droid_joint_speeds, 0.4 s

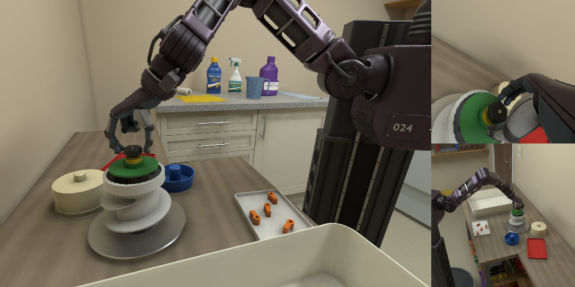R joints -1 134 -42 105 83 -41 99, 313 -585 981, 0 0 -100, 17 -99 0, 40, tips 12 13 104, 20 65 105, 5 65 105, -8 33 55, -18 32 50. Torso joints 608. Base. Camera 680 -360 1139, -93 -16 -34, -18 98 4

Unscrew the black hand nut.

[-0.80, 0.04, 0.55, -0.68, 1.01, -0.99, 0.91, 0.51, 0.000, 0.000, 0.000, 0.000, 0.000, 0.000, 0.000, 0.000, 0.000, 0.000, 0.000, 0.000, 0.000, 0.000, 0.000, -0.002, 0.000, 0.000, 0.000]
